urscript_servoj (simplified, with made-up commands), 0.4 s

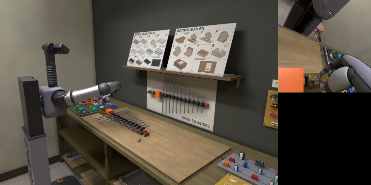R joints 110 38 70 88 -37 -84 -94, 442 -61 99, 0 0 -100, -72 69 0, 5, tips 13 26 105, 13 52 106, 5 37 62, -8 34 56. Torso joints 680. Base. Camera -315 -1461 572, 61 76 -22, 78 -62 0
servoj([1.9171, 0.6561, 1.2132, 1.5280, -0.6463, -1.4708, -1.6475])
rq_move(238)
set_thumb([0.013, 0.026, 0.105])
set_index([0.013, 0.052, 0.106])
set_middle([0.005, 0.037, 0.062])
set_ring([-0.008, 0.034, 0.056])
set_torso([0.680])
set_base([0.000, 0.000, 0.0000])

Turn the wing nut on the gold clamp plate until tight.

servoj([1.9600, 0.7920, 1.1478, 1.7079, -0.6999, -1.1648, -1.2944])
rq_move(237)
set_index([0.012, 0.052, 0.106])
